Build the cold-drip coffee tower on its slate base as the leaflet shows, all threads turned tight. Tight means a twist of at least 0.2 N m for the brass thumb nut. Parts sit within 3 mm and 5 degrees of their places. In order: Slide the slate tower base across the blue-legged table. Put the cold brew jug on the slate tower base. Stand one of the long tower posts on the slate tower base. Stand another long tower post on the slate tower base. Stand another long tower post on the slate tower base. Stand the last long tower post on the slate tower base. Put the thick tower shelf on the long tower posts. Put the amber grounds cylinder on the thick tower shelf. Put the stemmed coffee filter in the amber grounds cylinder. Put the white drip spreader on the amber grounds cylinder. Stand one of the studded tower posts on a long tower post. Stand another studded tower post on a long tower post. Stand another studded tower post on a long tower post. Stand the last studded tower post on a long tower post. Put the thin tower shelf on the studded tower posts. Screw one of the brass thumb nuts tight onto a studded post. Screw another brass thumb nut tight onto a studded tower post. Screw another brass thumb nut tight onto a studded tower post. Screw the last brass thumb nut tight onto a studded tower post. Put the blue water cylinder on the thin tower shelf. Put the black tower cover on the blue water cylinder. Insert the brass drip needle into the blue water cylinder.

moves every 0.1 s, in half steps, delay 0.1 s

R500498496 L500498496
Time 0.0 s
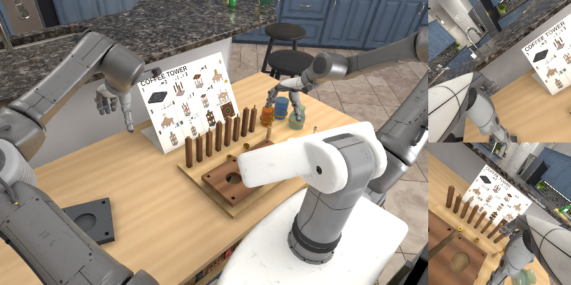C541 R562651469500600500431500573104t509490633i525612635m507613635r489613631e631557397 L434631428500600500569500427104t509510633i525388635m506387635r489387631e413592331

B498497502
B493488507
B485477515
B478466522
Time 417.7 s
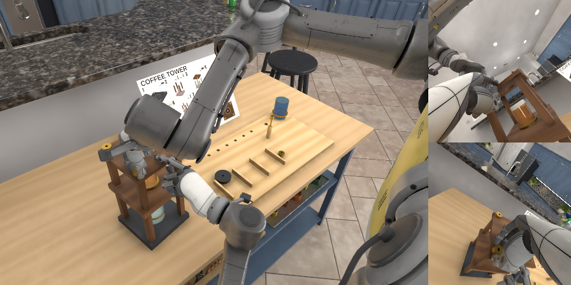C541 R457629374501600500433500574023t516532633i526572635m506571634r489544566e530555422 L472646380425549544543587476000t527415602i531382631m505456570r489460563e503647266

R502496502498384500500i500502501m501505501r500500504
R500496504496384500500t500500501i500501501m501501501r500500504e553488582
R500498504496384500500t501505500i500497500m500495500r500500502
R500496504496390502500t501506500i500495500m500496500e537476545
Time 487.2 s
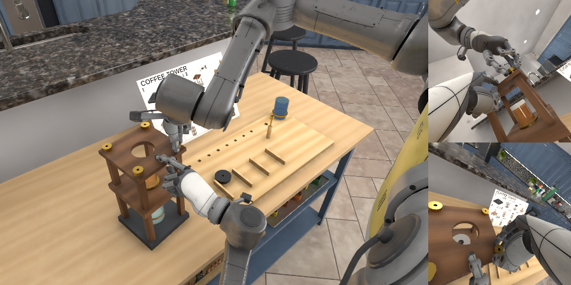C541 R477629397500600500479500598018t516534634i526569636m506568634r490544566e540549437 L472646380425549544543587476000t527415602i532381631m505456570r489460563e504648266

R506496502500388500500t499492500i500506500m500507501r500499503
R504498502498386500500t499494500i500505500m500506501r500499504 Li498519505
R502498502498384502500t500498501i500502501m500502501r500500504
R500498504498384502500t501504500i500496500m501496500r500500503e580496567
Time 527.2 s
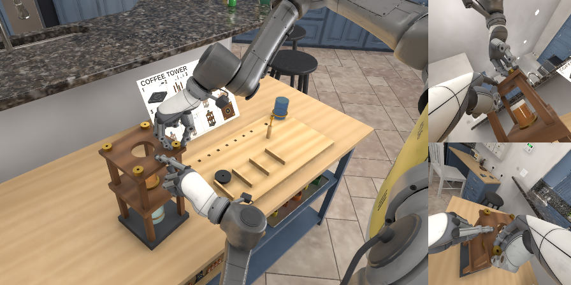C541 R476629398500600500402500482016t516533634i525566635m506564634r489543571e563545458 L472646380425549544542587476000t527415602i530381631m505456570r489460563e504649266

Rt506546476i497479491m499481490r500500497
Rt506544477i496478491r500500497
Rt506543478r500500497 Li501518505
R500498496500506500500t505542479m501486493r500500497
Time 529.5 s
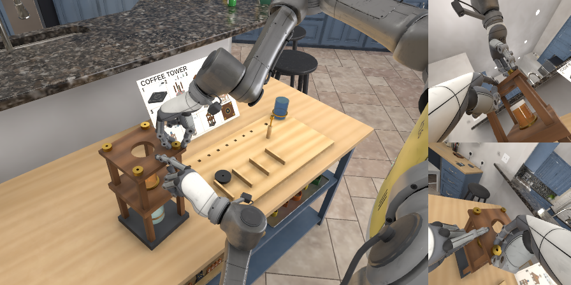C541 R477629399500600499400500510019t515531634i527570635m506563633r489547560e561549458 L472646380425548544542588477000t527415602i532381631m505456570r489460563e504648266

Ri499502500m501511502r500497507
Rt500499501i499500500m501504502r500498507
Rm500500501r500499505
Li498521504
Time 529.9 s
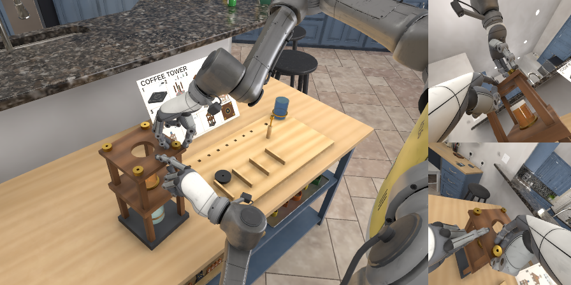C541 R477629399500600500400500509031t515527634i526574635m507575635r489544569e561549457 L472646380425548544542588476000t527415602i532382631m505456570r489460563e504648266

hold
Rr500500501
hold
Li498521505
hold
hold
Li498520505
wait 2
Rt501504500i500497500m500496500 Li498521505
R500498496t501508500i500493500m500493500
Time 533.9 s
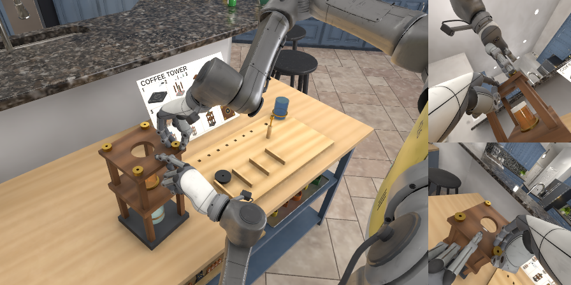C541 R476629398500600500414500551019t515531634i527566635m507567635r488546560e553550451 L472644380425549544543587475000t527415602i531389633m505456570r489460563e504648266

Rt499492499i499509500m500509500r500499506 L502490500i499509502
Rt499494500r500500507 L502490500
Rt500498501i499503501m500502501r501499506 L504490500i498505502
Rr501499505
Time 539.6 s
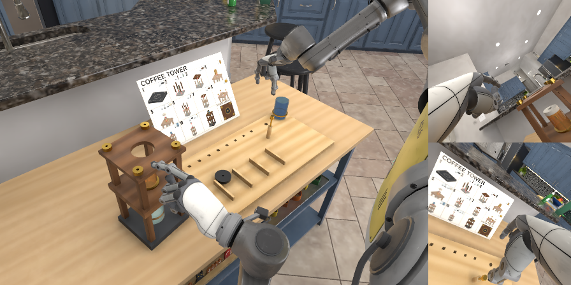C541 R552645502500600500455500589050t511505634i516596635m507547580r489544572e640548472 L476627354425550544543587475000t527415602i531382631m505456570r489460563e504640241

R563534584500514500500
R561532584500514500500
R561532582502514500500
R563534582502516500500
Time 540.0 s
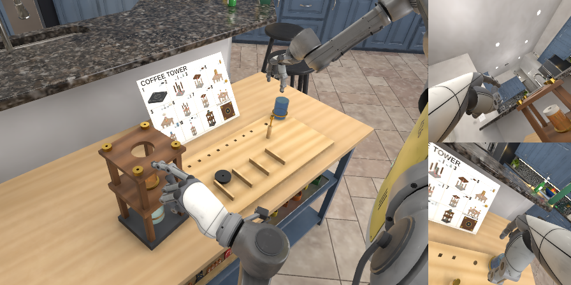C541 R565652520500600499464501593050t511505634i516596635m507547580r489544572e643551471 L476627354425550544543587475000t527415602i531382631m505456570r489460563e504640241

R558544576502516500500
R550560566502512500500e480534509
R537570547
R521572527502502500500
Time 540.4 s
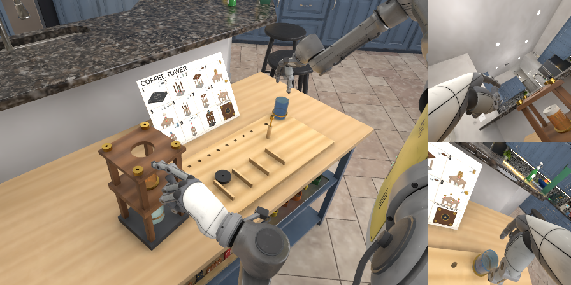C541 R575665535500600499472501596050t511505634i516596635m507547580r489544572e641558473 L476627354425550544543587475000t527415602i531382631m505456570r489460563e504640241

R510562510
R504544500
R500524496
hold
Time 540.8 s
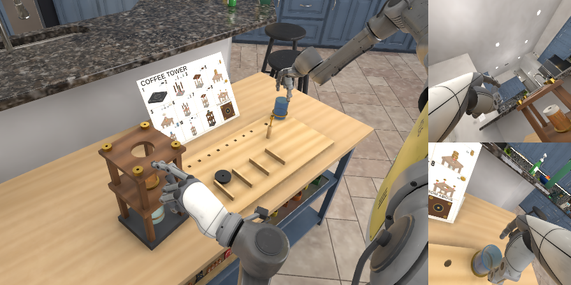C541 R577675537500600499473501596050t511505634i516596635m507547580r489544572e638565474 L476627354425550544543587475000t527415602i531382631m505456570r489460563e504640241

hold
hold
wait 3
R498496496 L500500496
L500500494
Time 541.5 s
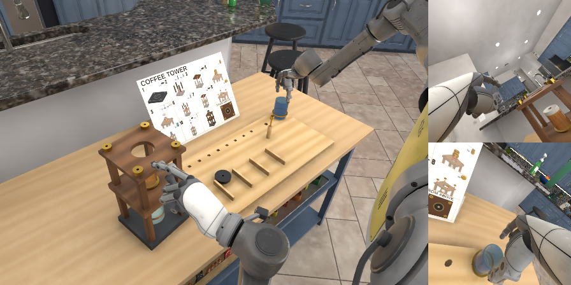C541 R577675537500600500473500596050t511505634i516596635m507547580r489544572e638566474 L476627354425550544543587475000t527415602i531382631m505456570r489460563e504640241

hold
hold
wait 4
R504514496
R508532496t500501500i500498500
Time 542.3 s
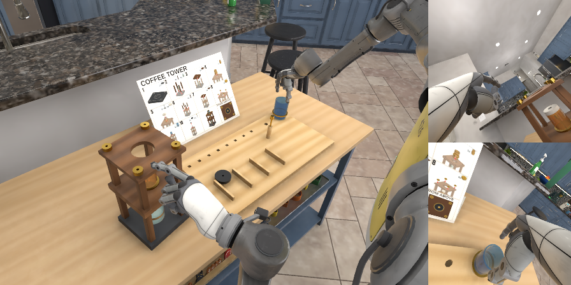C541 R576675537500600500473500596050t511505634i516596635m507547580r489544572e638567474 L476627353425550544543587475000t527415602i531382631m505456570r489460563e504639241

R508538496t501504500i500495500
R504532496
R502518498t501504500i500495500
R500504496t501504500i500495500
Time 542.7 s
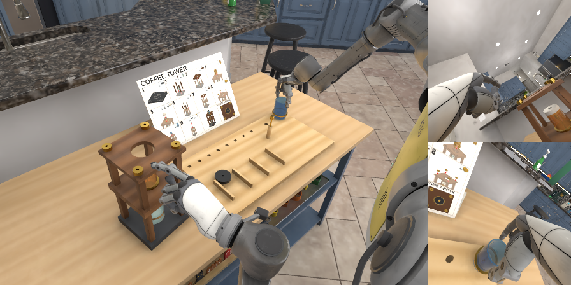C541 R577683536500600500473500596044t512509634i517591635m507547580r489544572e637572474 L476627354425550544543587475000t527415602i531382631m505456570r489460563e504639241

Ri500495500
Rt501503500i500495500
Rt501503500i500495500
Rt500498500i499500500
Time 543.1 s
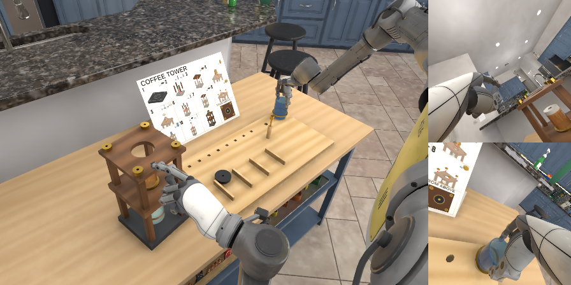C541 R577683536500600500473500596038t512512634i516586636m507547580r489544572e637572474 L476627353425550544543587475000t527415602i531382631m505456570r489460563e504639241

R500498498t500506500i500493499m500500499r500500499
Rt501515499i502485498m500500496r500500497
Rt501522497i502478496
Rt501521497m500500497r500500497
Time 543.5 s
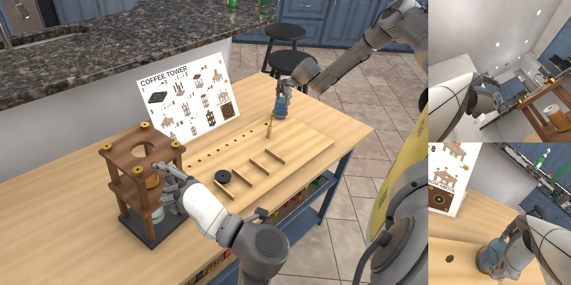C541 R577684536500600500473500596036t512513634i517584635m507547578r489544570e637572474 L476627353425550544543587475000t527415602i531382631m505456570r489460563e504639241

R500492498t501522497i502478496m500500497r500500497
R500472498t501522497m500500497r500500497e496474502
R500446496t501522497m500500497r500500497e502454502
R496422492t501522497m500500497r500500497e514444496
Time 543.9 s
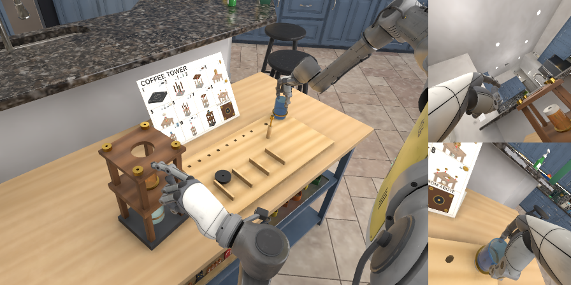C541 R577680536500600500472500596035t512514634i516584635m507547574r489544566e637567474 L476627354425550543543587475000t527415602i531382631m505456570r489460563e504640241

R492410486500502500500t501522497m500500497r500501497e520442495 L500498496
R481412473t501522497m500500497r500501497e514444494
R469420461500498500500t501522497m500500497
R458436449500486500500t501522497m500501498r500501498
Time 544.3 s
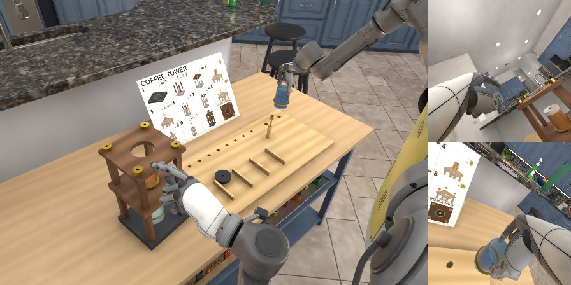C541 R574663533500600500473499596036t512513634i517583635m507547570r489545562e642556472 L476627353425550544543587475000t527415602i531382631m505456570r489460563e504639241

R452450440498476498500t501522497m500501498
R442456430498474500500t501522497m500501499r499501499
R434456422498476500500t501522497
R429456416500476500500t501522497i502479496e484480501
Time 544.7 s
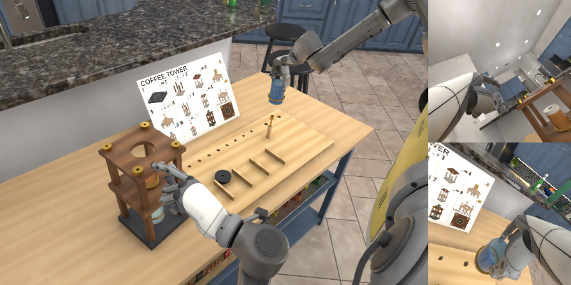C541 R561651518500600500457500590036t512513634i517583635m507548568r489546560e643551471 L476627354425550543543587475000t527415602i531382631m505456570r489460563e504639241

R429456414500478500500t501522497
R429456414498478500500t502522497
R431456416498478500500t502522497
R431456418500476500500t502522497
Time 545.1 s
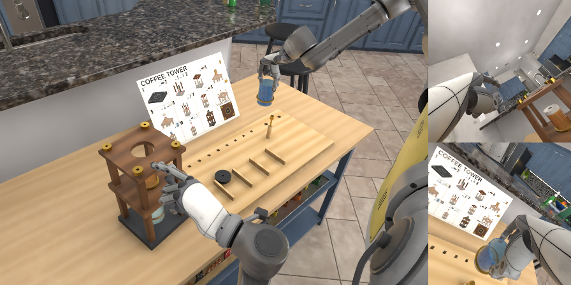C541 R548644503500600500444500583036t512513634i517583635m507548568r488546560e639548472 L476627353425550543543587475000t527415602i531382631m505456570r489460563e504640241

R431456416500476500500t502522497e458490507
R429456416498478500500t502522497e452486506
R429456416498478500500t502522497e450488506
R431456416500478500500t502522497e444486504
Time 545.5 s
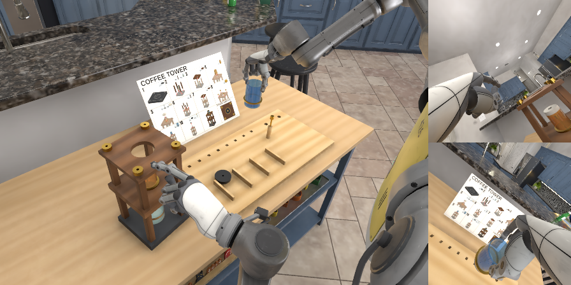C541 R531634483500600500430500571036t512513634i517583635m507548568r488546560e630546473 L476627353425550543543587475000t527415602i531382631m505456570r489460563e504640241

R429456416500478500500t502522497
R431456416500478500500t502522497
R431456416500476500500t502522497
R431456416500476500500t502522497
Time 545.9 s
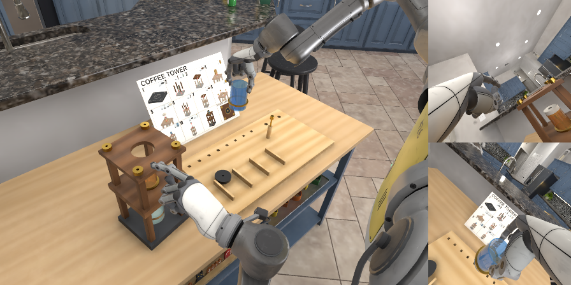C541 R516625466500600500419500558036t512513634i517583635m507548568r488546560e618543474 L476627353425550543543587475000t527415602i531382631m505456570r489460563e504640241

R431456416498478500500t502522497e428478494
R431456416498478500500t502522497e424474490
R431454416500478502500t502522497e424474486
R431456416500478502500t502522497e423476482
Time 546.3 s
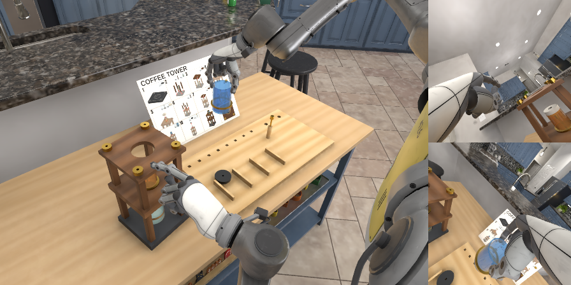C541 R503618451501600500411501546036t512513634i517583635m507548568r488546560e602538472 L476627353425550543543587475000t527415602i531382631m505456570r489460563e504640241

R431456418500478500500t502522497
R431456416500478500500t502522497
R433456418500478502500t502522497
R433456418500476502500t502522497e425474464
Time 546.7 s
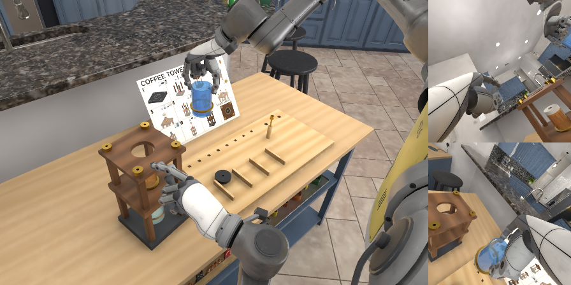C541 R486608431500600500404500529036t512513634i517583635m507548568r488546560e586533466 L476627353425550543543587475000t527415602i531382631m505456570r489460563e504640241

R433454418500476500500t502522497
R433454416500478500500t502522497
R433456416500478502500t502522497
R433458418500476502500t502522497e430480450
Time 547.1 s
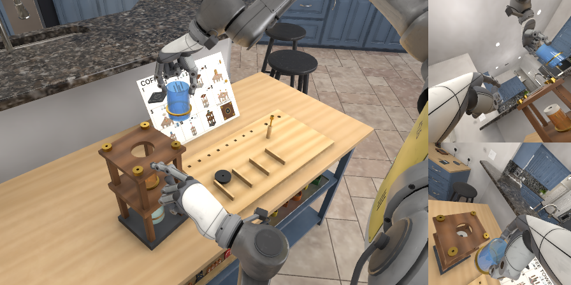C541 R473600416501600500401501515036t512513634i517583635m507548568r488546560e570527457 L476627353425550543543587475000t527415602i531382631m505456570r489460563e504640241

R434462422498476502500t502522497e434482448
R440480428500478502500t502522497e436498452
R450508436500482502500t502522497e439518460
R467540457t502522497e453534476
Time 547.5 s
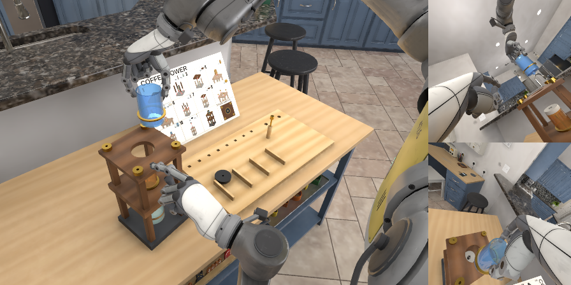C541 R459595400501600500400501498036t512513634i517583635m507548568r488546560e557526447 L476627353425550543543587475000t527415602i531382631m505456570r489460563e504640241

R483562477t502522497e466546491
R496560496t502522497e480544501
R504544502t502522497
R506522500t502522497
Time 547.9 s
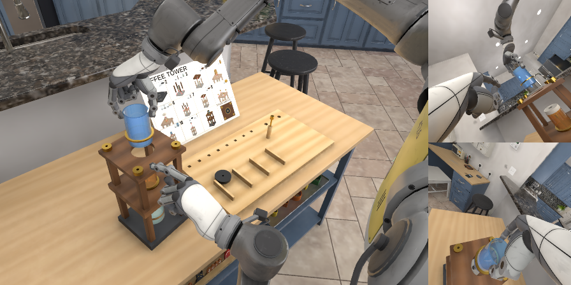C541 R455606396501600500400501496036t512513634i517583635m507548568r488546560e552533446 L475627353425550544543587475000t527415602i531382631m505456570r489460563e504640241

R504506498500498502500t502522497
Rt502522497
R504498500t502522497
Rt502522497
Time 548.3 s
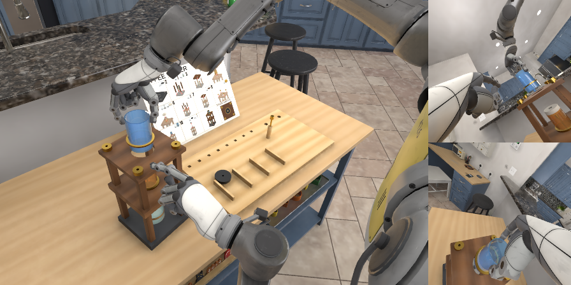C541 R455608395500600500400500495036t512513634i517583635m507548568r488546560e552534446 L476627353425550544543587475000t527415602i531382631m505456570r489460563e504640241

Rt502522497
Rt502522497
Rt502522496
Rt502522496
Rt502522497
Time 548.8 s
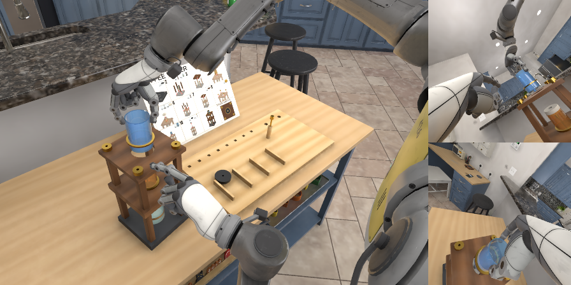C541 R455608395500600500400500495036t513514634i517584635m507548568r488546560e552535446 L476627353425550544543587475000t527415602i531382631m505456570r489460563e504640241

Rt502522497
Rt502522497
Rt502522497
R504498502t502522497
R506498502t502522497
R506498502t503522497
Rt503522497
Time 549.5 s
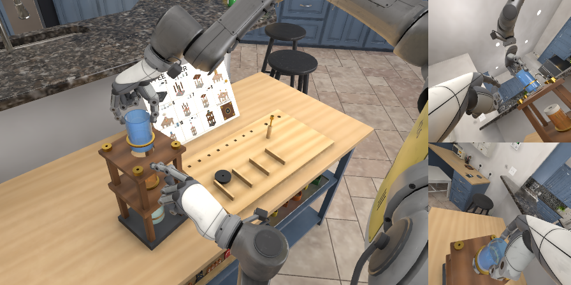C541 R455608396500600500400500495036t513514634i517584635m507548568r488546560e552535447 L476627353425550544543587475000t527415602i531382631m505456570r489460563e504640241

Rt503522497
R504498500t503522497
R504500500t503522497
R504504502t503522497
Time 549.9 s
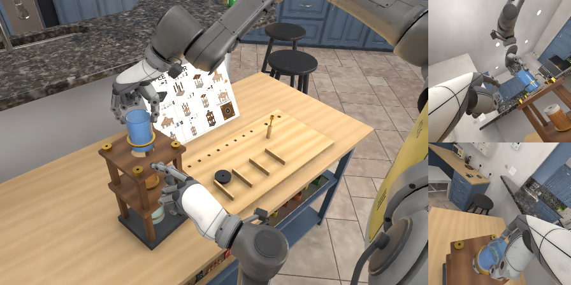C541 R455608396500600500400500495036t513514634i517584635m507548568r488546560e552535447 L476627353425550544543587475000t527415602i531382631m505456570r489460563e504640241

R502508502t503522497
R502510502t503522497
R502510500t503522497
R502508500t503522497
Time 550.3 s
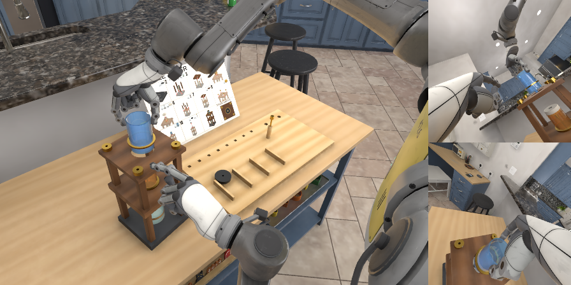C541 R455611396500600500400500495036t513514634i517584635m507548568r488546560e552536447 L476627353425550544543587475000t527415602i531382631m505456570r489460563e504640241

R502508500t503522497
R504510500t503522497
R504508500t503522497
Rt503522497
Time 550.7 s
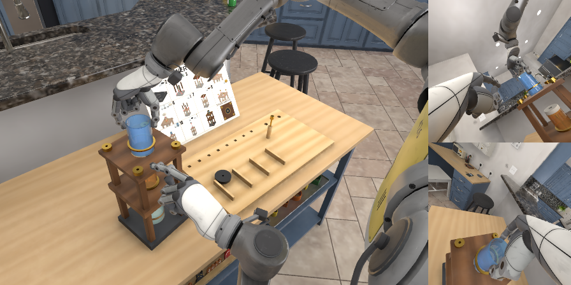C541 R455613396500600500400500495036t513514634i517584635m507548568r488546560e551538447 L476627353425550544543587475000t527415602i531382631m505456570r489460563e504640241

hold
hold
R504508502
R504518502
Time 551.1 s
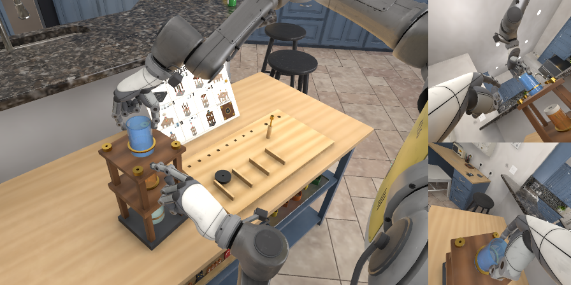C541 R455614396500600500400500495036t513514634i517584635m507548568r488546560e551539447 L476627353425550544543587475000t527415602i531382631m505456570r489460563e504640241

R504520500
R504514500
R504508500
R504504500
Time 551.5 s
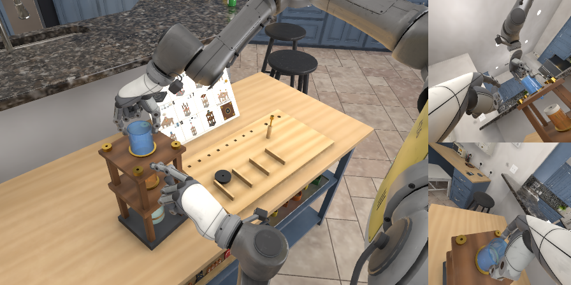C541 R455618396500600500400500495036t513514634i517584635m507548568r488546560e551542448 L476627353425550544543587475000t527415602i531382631m505456570r489460563e504640241

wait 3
R504498502t501511499i500489499
R504496500t500501500i500500501
R504494500t500499500i500501500
hold
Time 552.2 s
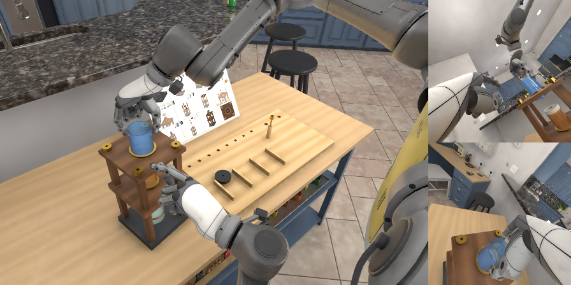C541 R455617396500600500400500495038t512512634i516586636m507548568r488546560e551542448 L476627353425550544543587475000t527415602i531382631m505456570r489460563e504640241

Rt500499500i500500499
R502492500t500499500
R504472500t499495500i500505500m500500501r500500501e500476492
R506448502t499494500i500510500m500499506r500498505
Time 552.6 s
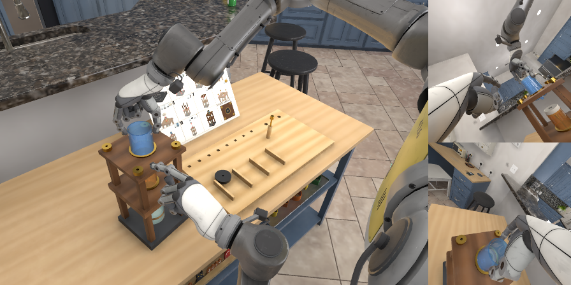C541 R455616396500600500400500495040t512511634i516586635m507548568r488546560e551539447 L476627353425550544543587475000t527415602i531382631m505456570r489460563e504640241

R518432511t499496500i500508500m500498508r500499506
R533430521500502498500t500499500i500502500m500499508r501499506
R551456536500512500500t500498500i500502500m500500506r501499505
R567494546500522500500t500499500r500499504e549490536
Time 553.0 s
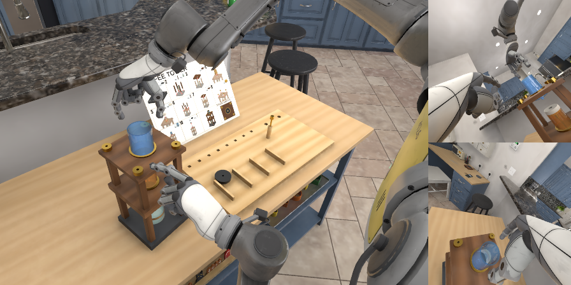C541 R461603400499600500400499498048t511506634i516595635m507547578r489544568e559531450 L476627353425550544543587475000t527415602i531382631m505456570r489460563e504640241

R578526557500526498500m500500502r500499503e555508544
R584542561500526498500m500500501e559522548
R586550563500524498500e564530550
R588550561500524500500e567532546
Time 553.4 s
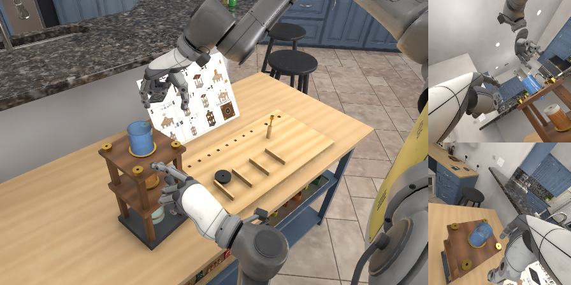C541 R475609411500600500401500515050t511505634i516597635m507547580r489543571e572534460 L476627353425550544543587475000t527415602i531382631m505456570r489460563e504640241

R588548561500524500500
R586550561500524498500
R586550561500524498500
R584552559500524498500e569532530
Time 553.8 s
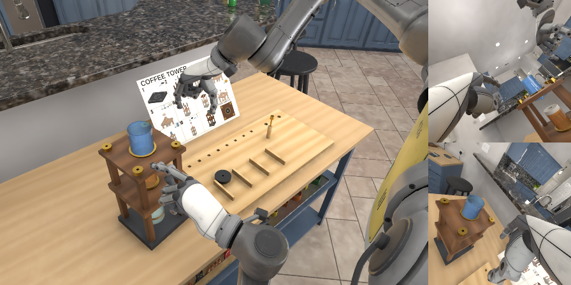C541 R493619424499600500405499532050t511505634i516597635m507547580r489543571e587542469 L476627353425550544543587475000t527415602i531382631m505456570r489460563e504640241

R578562555500524498500e559536524
R569574546500522498500e547548520
R549592532e528560515
R529602519500504500500
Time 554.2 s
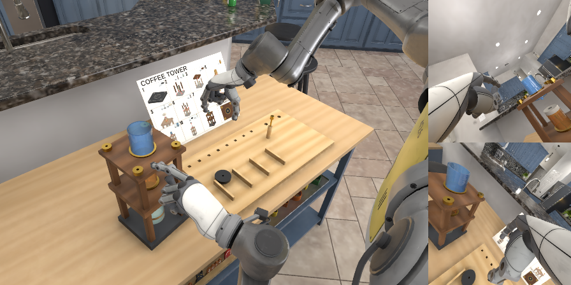C541 R508633435500600500412500547050t511505634i516597635m507547580r489543571e598552474 L476627353425550544543587475000t527415602i531382631m505456570r489460563e504640241

R514610508
R506614502e484584499 Le498500504
R502614498e480586493
R502612496e480586489
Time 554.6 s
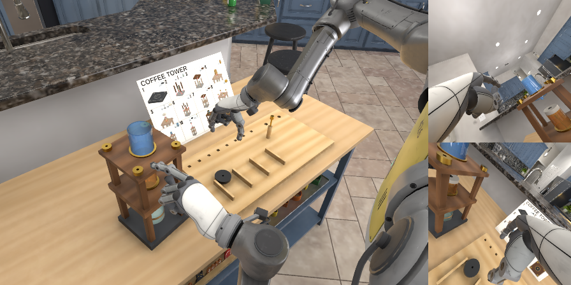C541 R511660437500600500412500547050t511505634i516597635m507547580r489543571e596569474 L476627353425550544543587475000t527415602i531382631m505456570r489460563e504640241

R502612498e482586485
R500610498e487584484
R500598498e491578482
R502584498e493566482
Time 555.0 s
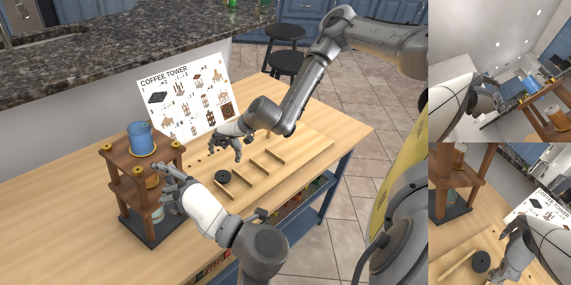C541 R511681437501600500412501547050t511505634i516597635m507547580r489543571e594586471 L476627353425550544543587475000t527415602i531382631m505456570r489460563e504640241

R500562498
R500542498
R500518500
R502504498
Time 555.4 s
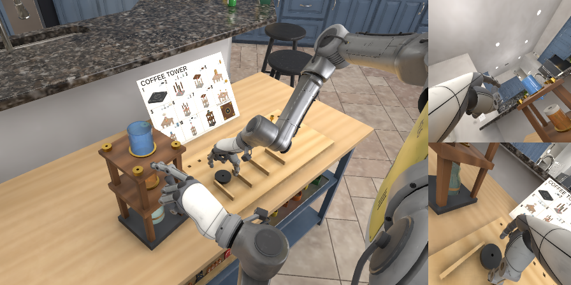C541 R511693437500600500412500547050t511505634i516597635m507547580r489543571e593593468 L476627353425550544543587475000t527415602i531382631m505456570r489460563e504640241

hold
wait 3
R500498498
R498498498
hold
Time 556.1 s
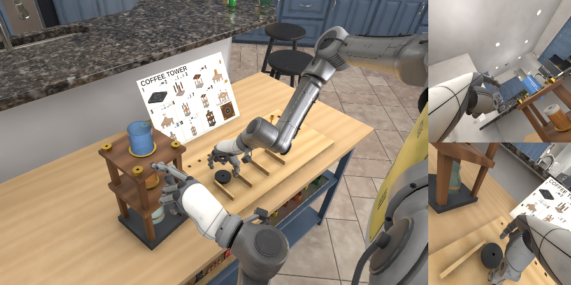C541 R511693437500600500412500547050t511505634i516597635m507547580r489543571e593594468 L476627353425550544543587475000t527415602i531382631m505456570r489460563e504639241

hold
hold
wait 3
R502516500
R502530500t500501500i500497500
